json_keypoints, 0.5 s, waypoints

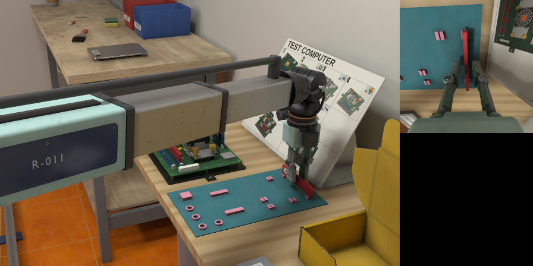R 817 339 37, 0 0 -100, 100 0 0, 22. Base. Camera 205 -542 628, 34 84 -42, 93 -38 -1
{"arm": {"points": [817.1, 338.5, 157.5, 796.1, 338.7, 37.5, 838.1, 338.6, 37.5]}, "base": [0.0, 0.0, 0.000]}

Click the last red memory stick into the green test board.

{"arm": {"points": [816.4, 338.8, 156.9, 806.3, 338.7, 36.8, 827.8, 338.7, 37.0]}}
